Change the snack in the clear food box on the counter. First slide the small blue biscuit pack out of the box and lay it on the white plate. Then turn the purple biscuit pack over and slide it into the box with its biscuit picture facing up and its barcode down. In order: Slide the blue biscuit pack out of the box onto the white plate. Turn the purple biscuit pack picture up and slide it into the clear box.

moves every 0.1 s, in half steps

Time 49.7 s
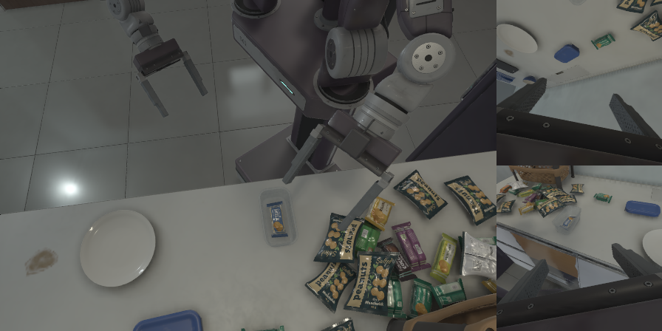C565 R451666374545558432424486437110e455576437 L519632295447564445570497429110e549558388

R501498502 L501498502500500500460
L495514504501506494460
L487538506501514489460
R500500500 L481556508498522478460
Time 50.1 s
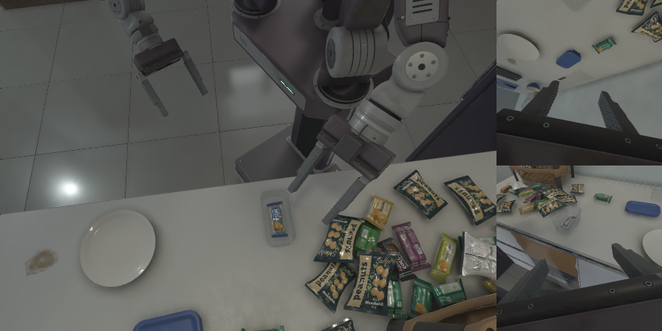C565 R451666375545558432424486437110e455576437 L518635295447567448566494425070e550558386

L482560510489532468472
L482558510483538460500
L483558511483540457500
L484558513483542457500
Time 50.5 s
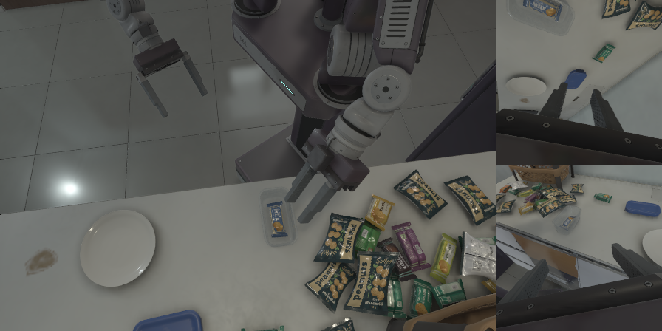C565 R451666374545558432424486437110e455576437 L513650297455577454535468412042e550558378

L486556514484542459500
L489554514486544460500
L490554516487544462500
L490552516489544465500
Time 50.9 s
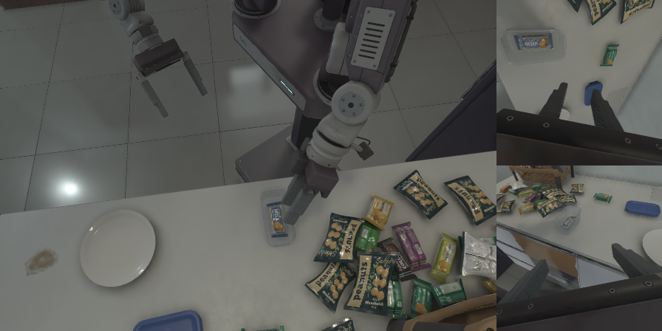C565 R451666374545558432424486437110e455576437 L510663300464584459493454412042e548558371

L491550518492544468500
L491548518494544471500
L492548519496544470500
L497548518487548459500
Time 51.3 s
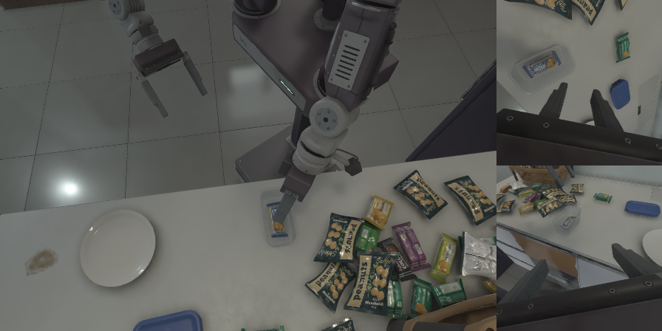C565 R451666374545558432424486437110e455576437 L508673304473590465454456423042e543560362

L501546517476556442500
L500544518476558442500
L498542520487552456500
L499542521498546466500
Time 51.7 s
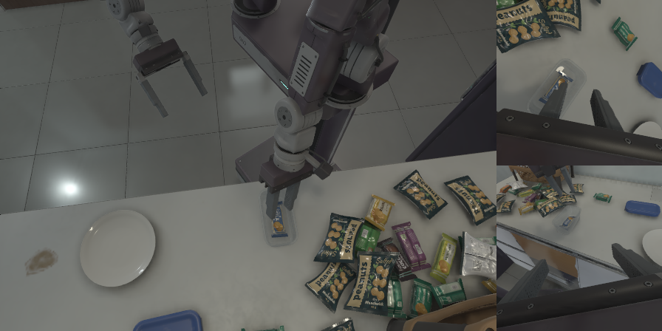C565 R451666374545558432424486437110e455576437 L508683307491591460414472456042e533563357

L502540522500544469500
L502544524502544468500
L501548530502544465500
L501544530501532473500
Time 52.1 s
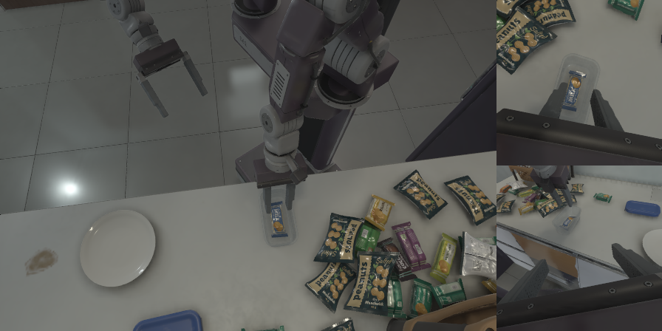C565 R451666374545558432424486437110e455576437 L508693313502592462401496486042e523569352

L503536526503516487500
L504522517502506496500
hold
L503500503
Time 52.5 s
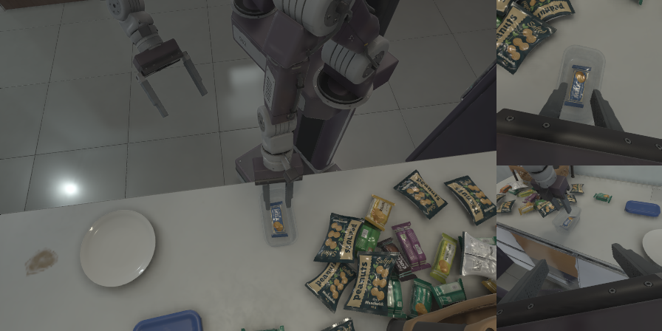C565 R451666374545558432424486437110e455576437 L508697315503593462400500491042e517572351

hold
hold
L502504499
L502514496497500500500
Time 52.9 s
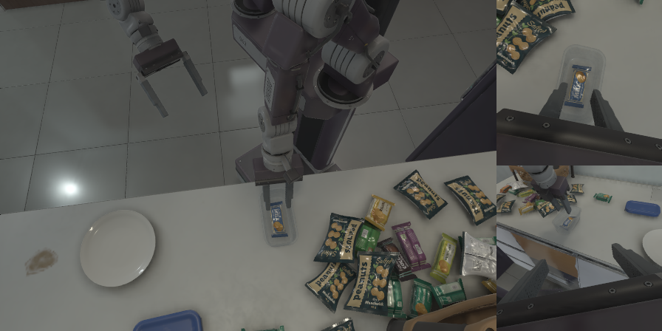C565 R451666374545558432424486437110e455576437 L509698315503592462400500491042e517573350

L502530493493500498500
L501542489489500499500
L501548486490500500500
L501548489
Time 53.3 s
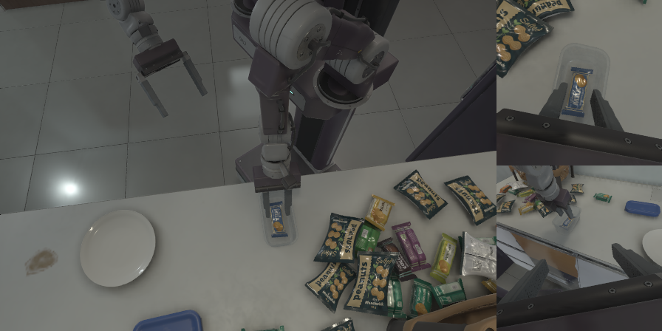C565 R451666374545558432424486437110e455576437 L509707313504590457400500491042e509582345

L502542490
L504534492
L503526495
L502522496
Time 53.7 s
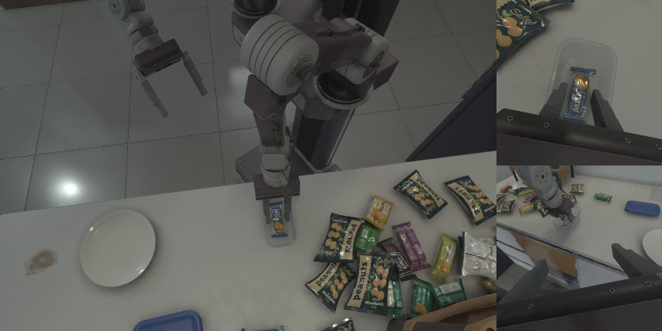C565 R451666374545558432424486437110e455576437 L509715310504590456400500491042e505590340

L502516499
hold
hold
L501498502500500500497
hold
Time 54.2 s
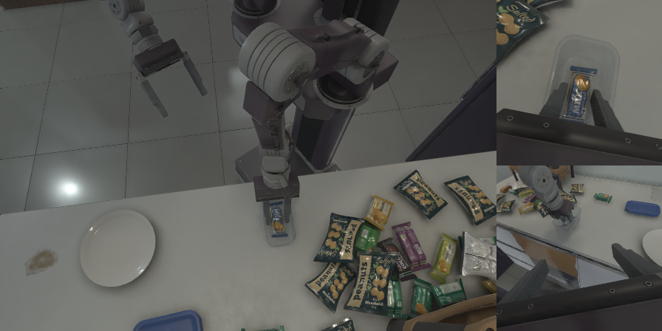C565 R451666374545558432424486437110e455576437 L509717310504590456400500491042e504592338

hold
L501498502500500500497
hold
L501498502500500500497
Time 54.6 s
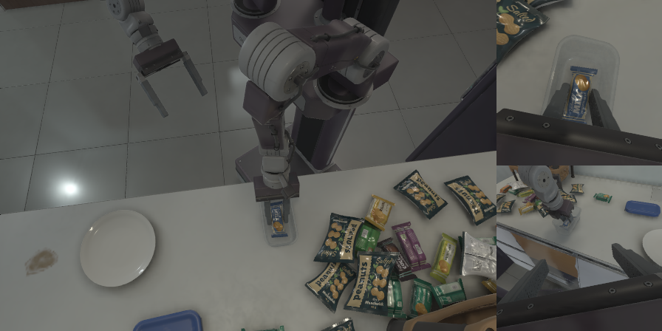C565 R451666374545558432424486437110e455576437 L509717310504590456400500491036e504592338

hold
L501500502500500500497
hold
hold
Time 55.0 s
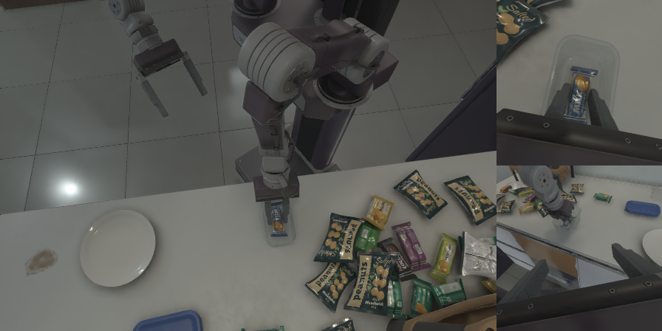C565 R451666374545558432424486437110e455576437 L509717310504590457400500491033e504592338

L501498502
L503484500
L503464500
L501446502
